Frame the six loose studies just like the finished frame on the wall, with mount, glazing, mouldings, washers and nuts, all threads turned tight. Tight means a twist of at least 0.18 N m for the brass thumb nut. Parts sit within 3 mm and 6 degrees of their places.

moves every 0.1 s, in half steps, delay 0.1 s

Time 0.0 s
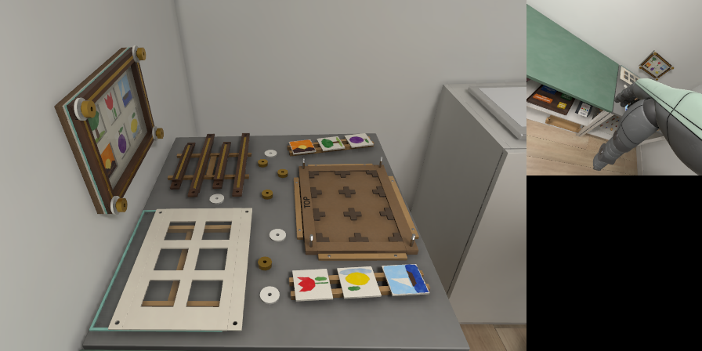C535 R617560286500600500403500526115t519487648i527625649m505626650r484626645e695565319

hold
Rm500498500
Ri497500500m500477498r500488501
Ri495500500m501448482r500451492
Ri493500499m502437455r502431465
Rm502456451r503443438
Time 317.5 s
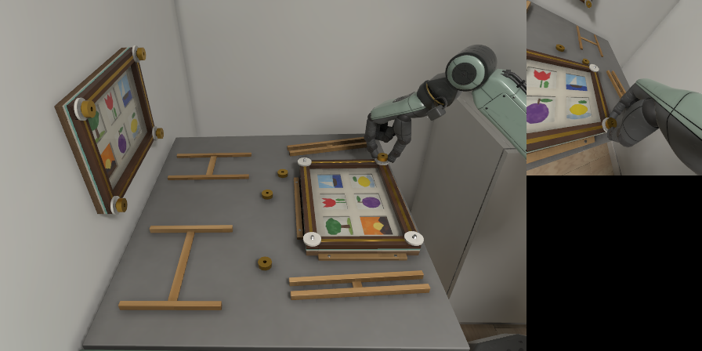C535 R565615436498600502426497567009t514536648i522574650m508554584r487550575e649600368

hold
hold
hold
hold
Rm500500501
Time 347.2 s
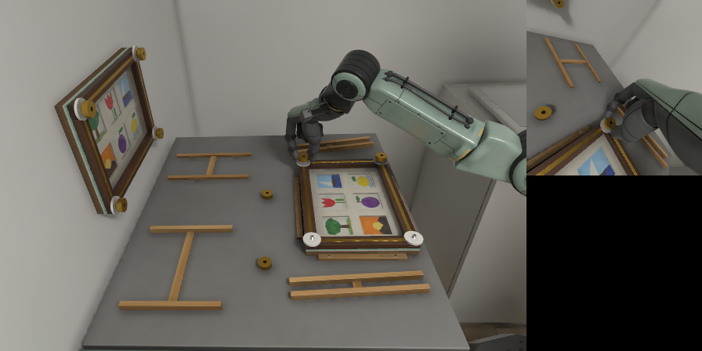C535 R519615438499600502453498588000t506543648i536567650m508554584r486550575e612586379

Rt510504499i494492497
Rt511505498i494492496
Rt512506498i493492496
Rt512507497i492492496
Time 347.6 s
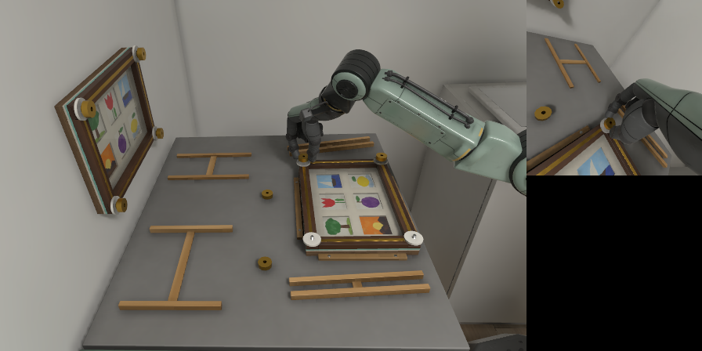C535 R519614438499600502453497588003t509540648i533570650m508554584r486550575e612586379

Rt512509497i493491496
Rt511510497i495489496
Rt509511497i498489497
Rt504498500i499501500
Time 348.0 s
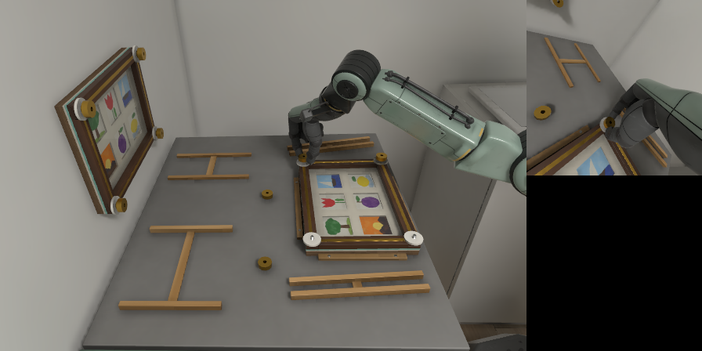C535 R520615438499600502453498588009t518536648i523573650m508554584r486550575e613586379

R498500499t502495500i499504500
Rt501495500i500504500
Rt495497500i505503500
Rt487502500i512499500
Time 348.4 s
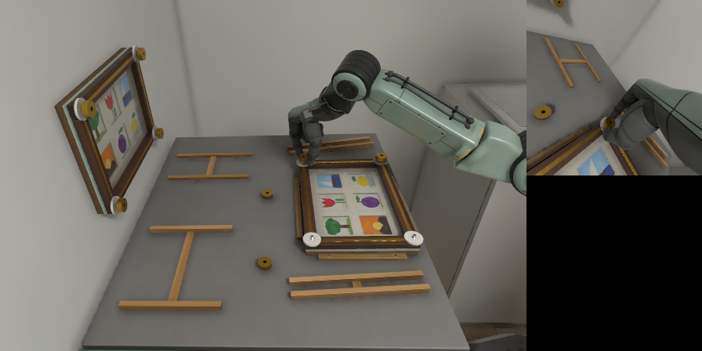C535 R520615438499600502453498588015t522532648i521576650m508554584r486550575e612586379

Rt483507500i515494500
Rt486509500i512492500
R500500500t495509499i504491499
Rt504510499i497490498
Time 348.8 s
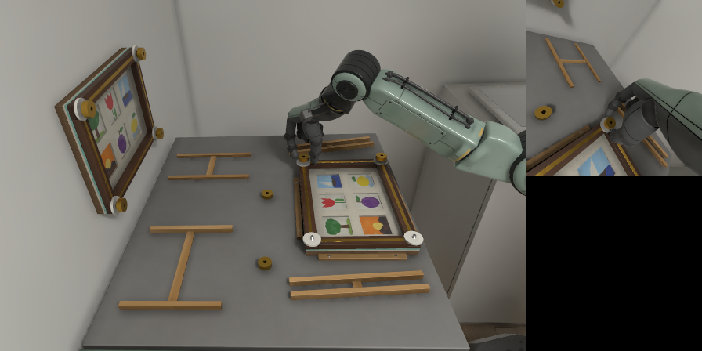C535 R519615438499600502453498588008t504536649i537572650m508554584r486550575e612586379

Rt509511499i493488497
Rt510506500i494491497
hold
Rt510505499i495492496
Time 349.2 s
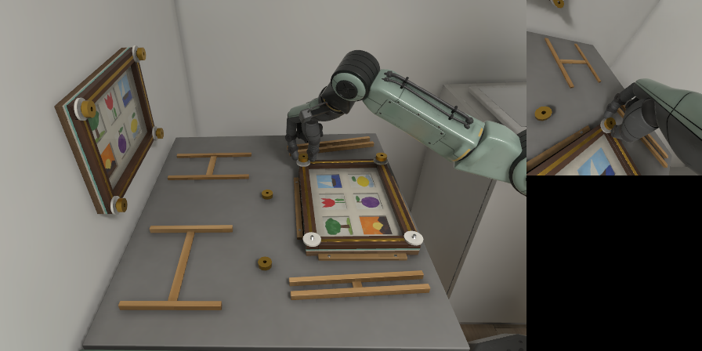C535 R519615438499600502453497588000t506543648i536568650m508554584r486550575e612586379

Rt510505498i494492496
Rt510505498i492492496
Rt511506497i492491496
Rt511508497i493490496
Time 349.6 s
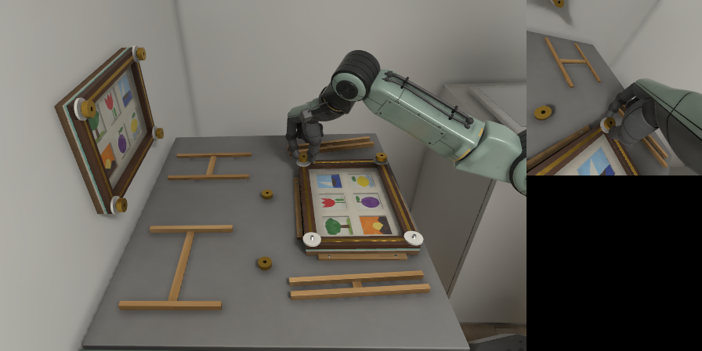C535 R519615438499600502453498588004t511539648i531571650m508554584r486550575e612586379

Rt511509497i495489496
hold
Rt504499500i497501500
Rt502496500i498504500
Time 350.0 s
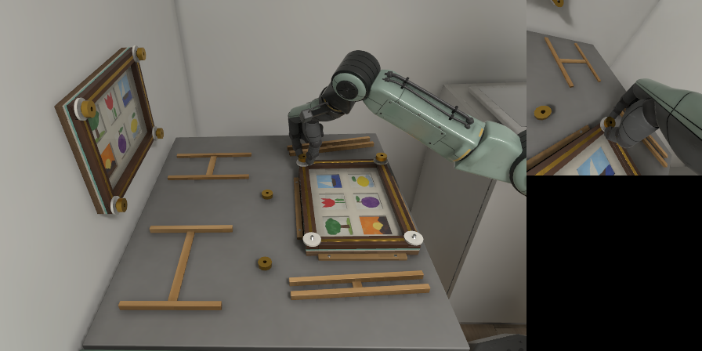C535 R520615438499600502453498588009t520536648i522573650m508554584r486550575e613586379

Rt502495500i499505500
Rt498497500i503503500
Rt490500500i509500500
Rt484505500i514495500
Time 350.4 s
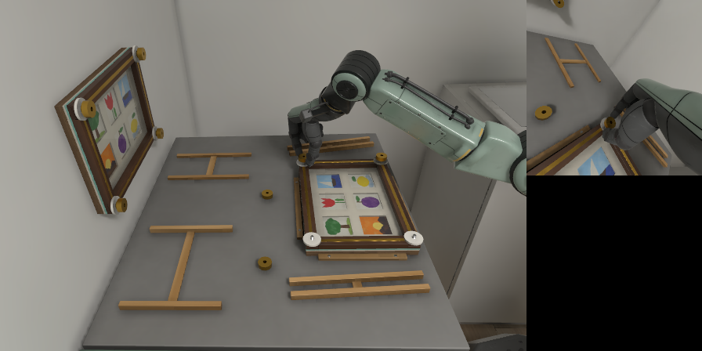C535 R519615438499600502453498588015t522531648i521577650m508554584r486550575e612586379

Rt484508500i514492500
Rt491509499i508492499
Rt501510499i500491498
Rt508511499i494489497
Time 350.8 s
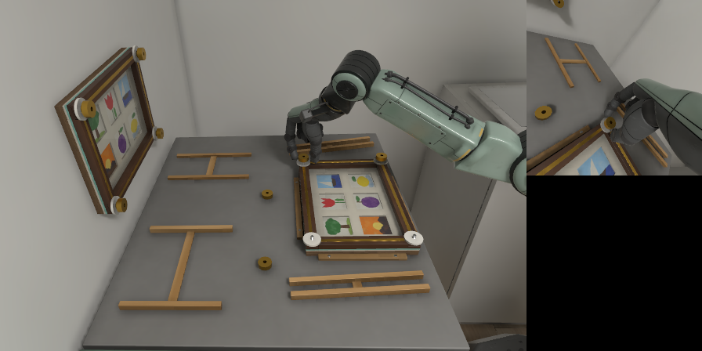C535 R519615438499600502453498588005t503538648i538570650m508554584r486550575e612586379

Rt509510499i493489497
Rt509505500i495492498
Ri495492497
Rt510504499i494493497
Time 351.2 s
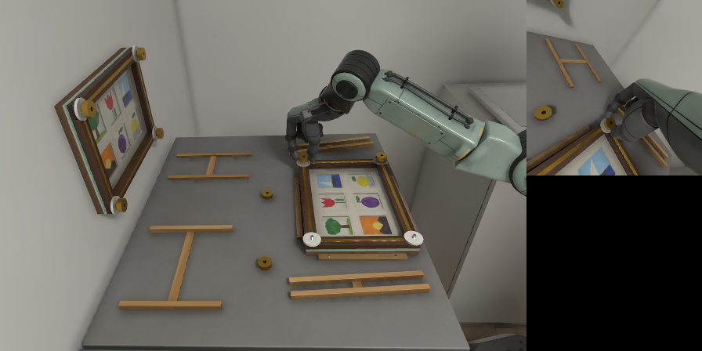C535 R519615438499600502453497588000t507543648i535567650m508554584r486550575e612586379

Rt511505498i493493496
Rt512506498i492492496
Rt513507497i493491496
Rt512509497i494490496
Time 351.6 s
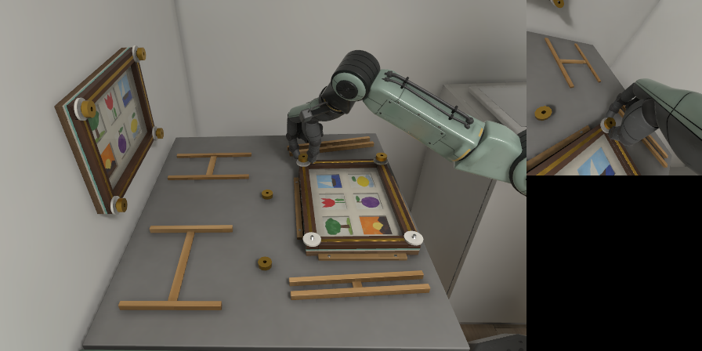C535 R519615438499600502453497588004t510539648i531571650m508554584r486550575e612586379

Rt511510497
hold
Rt503498500i498502500
Rt502495500i499505500
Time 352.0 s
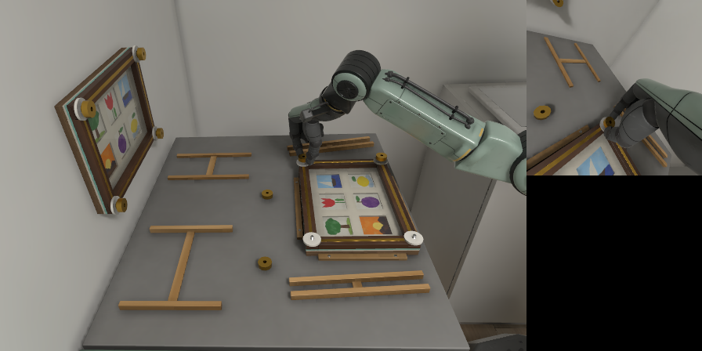C535 R520615439499600502454498589009t520536648i522573650m508554584r486550575e613586379

Rt500495500
Rt494498500i506502500
Rt486503500i513497500
Rt483507500i515493500
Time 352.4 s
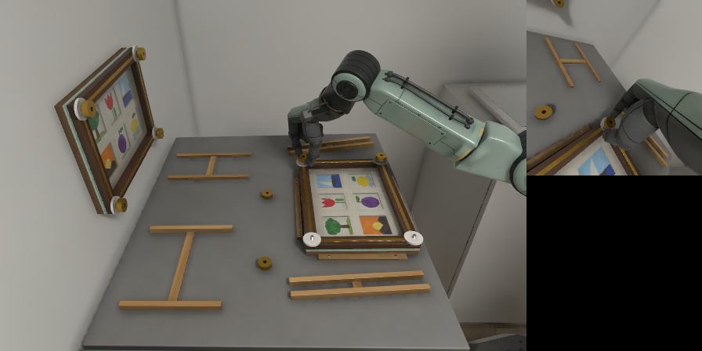C535 R519615438499600502453498588016t521531648i521577650m508554584r486550575e612586379

Rt488509500i511492500
Rt497509499i503492499
Rt505511499i496490498
Rt509511499i493488497
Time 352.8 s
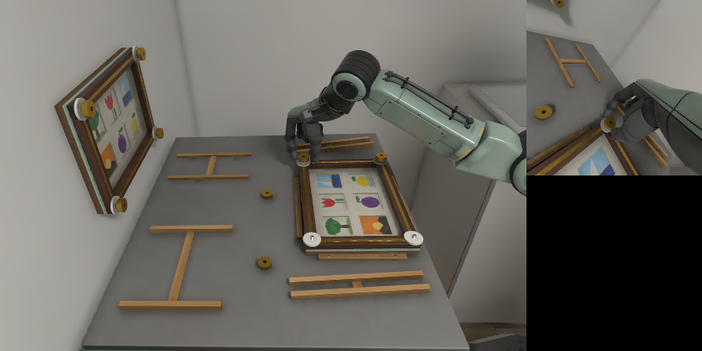C535 R519615438499600502453498588005t503538649i538570650m508554584r486550575e612586379

Rt509505500i494490497
Rt509504500i494491497
Rt510504499i494492496
Rt510505498i493492496
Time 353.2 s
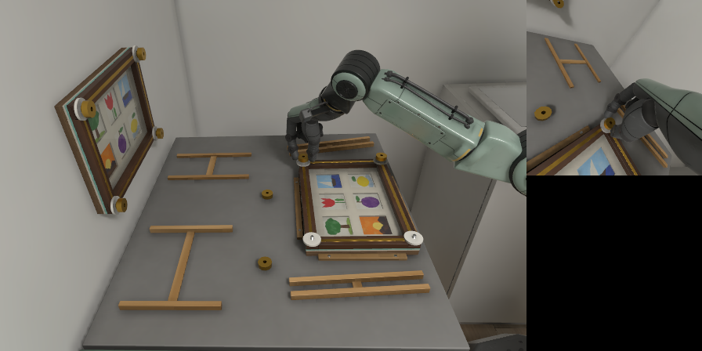C535 R519615438499600502453497588000t507542649i535569651m508554584r486550575e612586379

Rt511506498i493491496
Rt511507497i493491496
Rt511508497i494490496
Rt510509497i495489496
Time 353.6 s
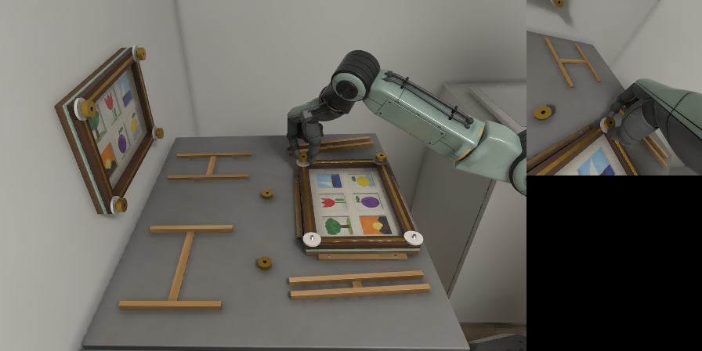C535 R519615438499600502453497588006t513538649i529572651m508554584r486550575e612586379

Rt508510497
Rt503498500i497501500
Rt502496500i499504500
Rt501495500i499505500
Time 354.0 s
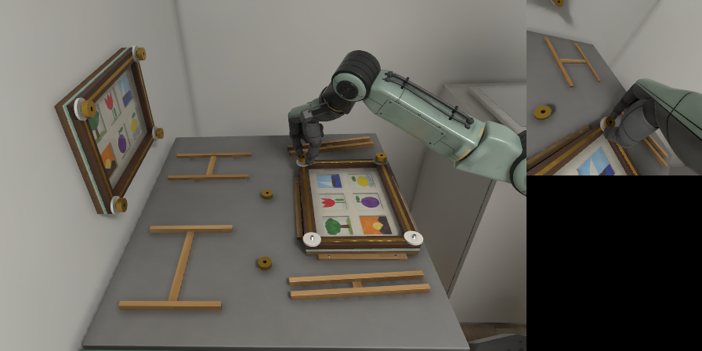C535 R520615438499600502453498588010t521535648i521574650m508554584r486550575e613586379

R500500500t496497500i503503500
Rt488501500i510499500
Rt484506500i515494500
Rt485509499i514492499
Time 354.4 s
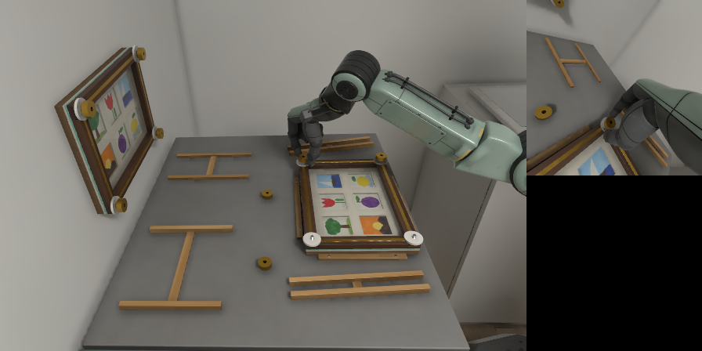C535 R519615438499600502453498588016t516531649i525578650m508554584r486550575e612586379

Rt494509499i507492499
Rt503509499i499491498
Rt508510499i493489497
Rt510506500
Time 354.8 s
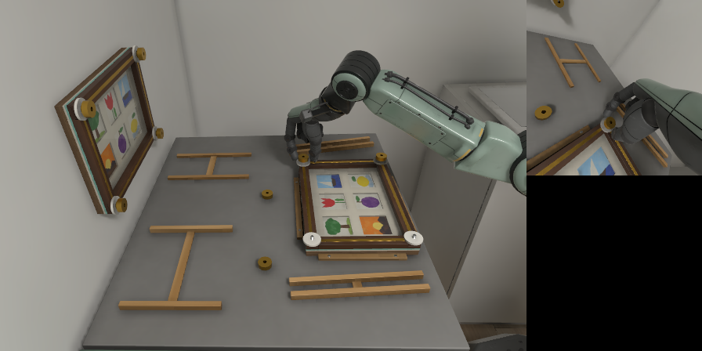C535 R519615438499600502453498588000t505542648i538568649m508554584r486550575e612586379

hold
Rt509505499i495492497
Rt510505499i494492497
Rt511505498i493492496
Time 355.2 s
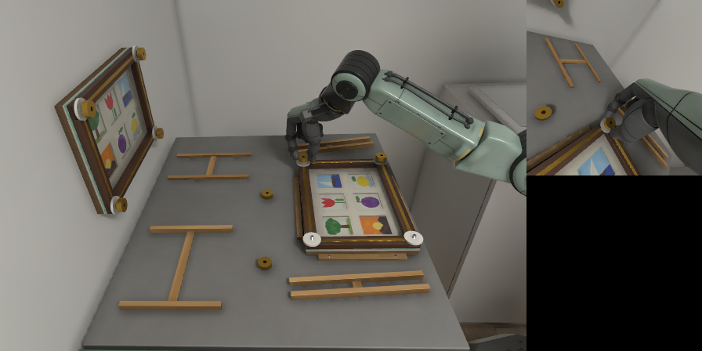C535 R519615438499600502453497588000t508542648i535568650m508554584r486550575e612586379

Rt512506498i492492496
Rt512507497i492491496
Rt512509497i494490496
Rt510511497i497489497
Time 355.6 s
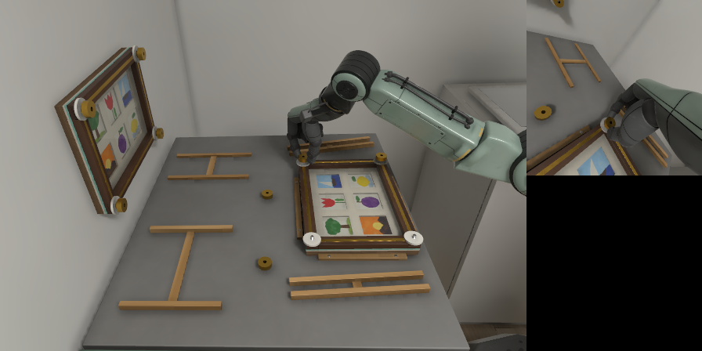C535 R519615438499600502453498588008t515536648i526573650m508554584r486550575e612586379

Rt504499500i497500500
Rt502497500i498503500
Rt502495500i499505500
Rt499496500i501503500
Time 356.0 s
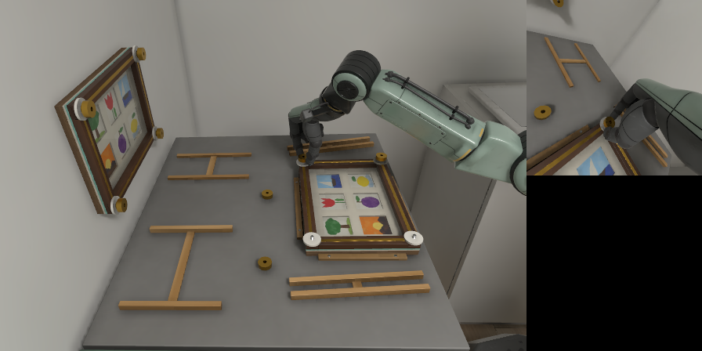C535 R520615438499600502453497588011t521534648i521575650m508554584r486550575e613586379

R500500500t492499500i508501500
Rt485504500i514496500
Rt483508500i515492500
Rt490509499i510492499
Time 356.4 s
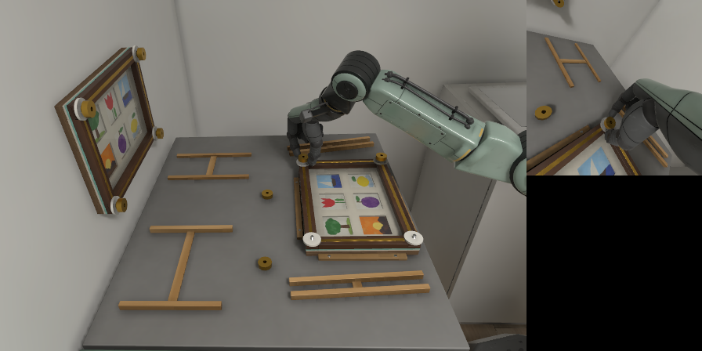C535 R519615438499600502453498588015t513532648i529577650m508554584r486550575e612586379

Rt499510499i501491498
Rt507511499i495490497
Rt509511499i493488497
Rt509505500i494491498
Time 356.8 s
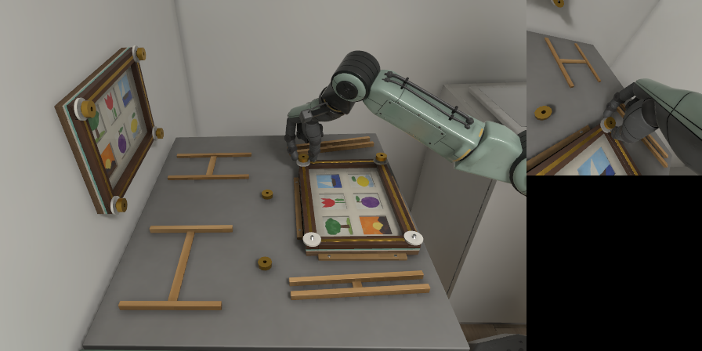C535 R519615438499600502453497588000t506543648i537568650m508554584r486550575e612586379

Rt509504500
Rt510504499i493492496
Rt511505498i493492495
Rt511506498i492491496
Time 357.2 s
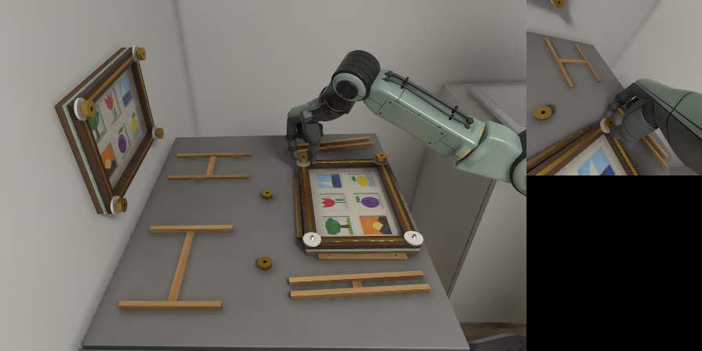C535 R519615438499600502453497588001t508542648i535569651m508554584r486550575e612586379

Rt511507497i493491496
Rt511508497i494490496
Rt510510497i496489496
Ri498489497
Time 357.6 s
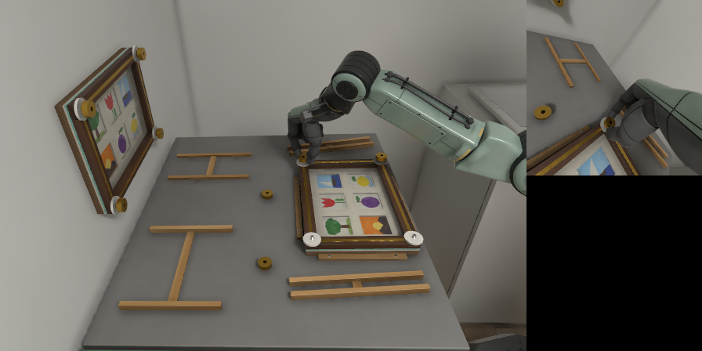C535 R520615438499600502453498588008t517536648i525573650m508554584r486550575e613586379

Rt503498500i498501500
Rt501495500i498504500
Rt500495500i499504500
Rt495497500i505503500
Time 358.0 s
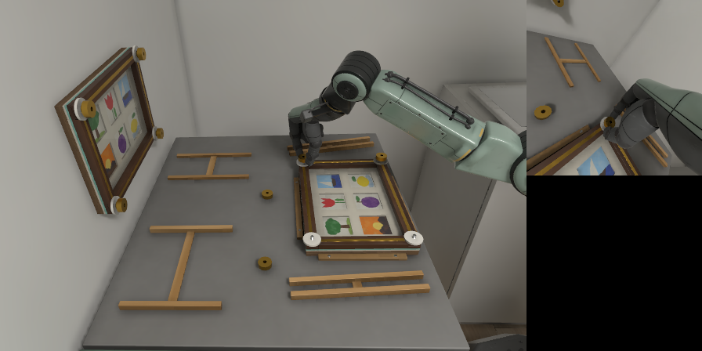C535 R520615438499600502453498588012t521533648i521575650m508554584r486550575e613586379

Rt488502500i512499500
Rt483507500i515494500
Rt486509500i513492500
Rt495509499i505491499
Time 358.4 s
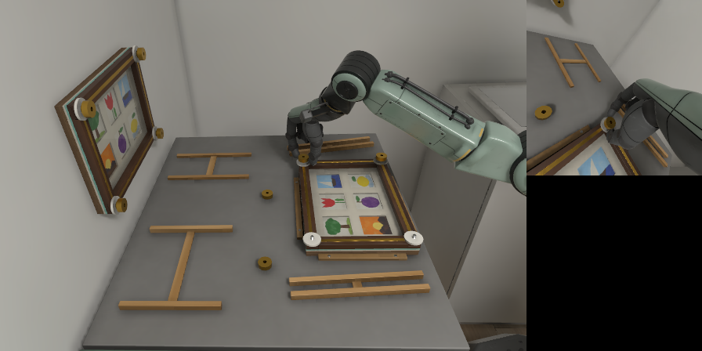C535 R519615438499600502453498588012t509533649i533575650m508554584r486550575e612586379

Rt504510499i497490498
Rt509511499i493488497
Rt510506500i494491497
Ri494492497
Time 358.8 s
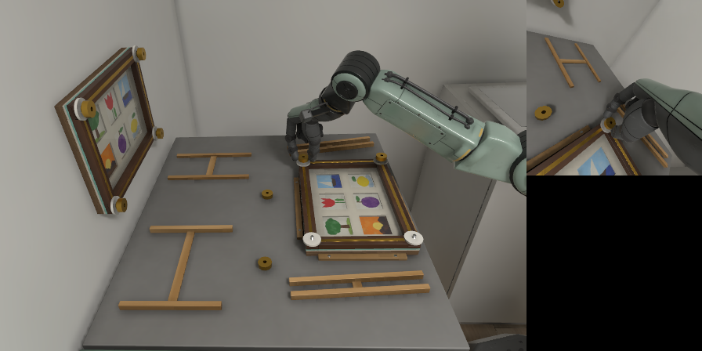C535 R519615438499600502453497588000t506543648i537567650m508554584r486550575e612586379

Rt509504499i494493497
Rt510504498i493493496
Rt511505498i493492496
Rt512506498i493492496
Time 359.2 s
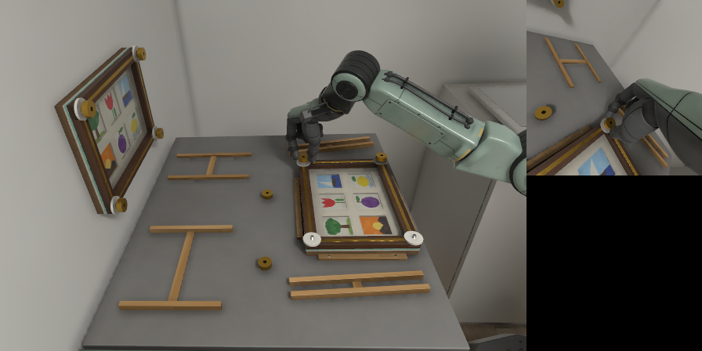C535 R519615438499600502453497588002t509540648i533570650m508554584r486550575e612586379

Rt512508497i494491496
Rt512510497i495490496
hold
Rt504499500i497500500
